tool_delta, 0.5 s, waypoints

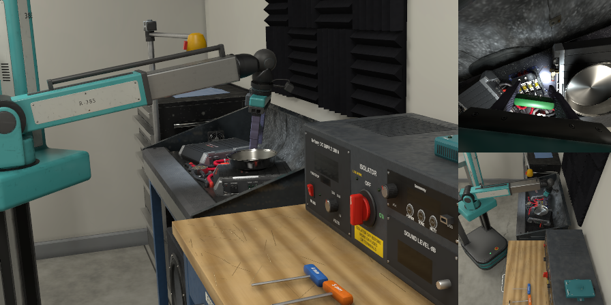R 65 428 2052, -13 98 13, -23 10 -97, 75. Camera 1340, -1 22 98, 100 5 0

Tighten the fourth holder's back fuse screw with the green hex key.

R495500502498509500490
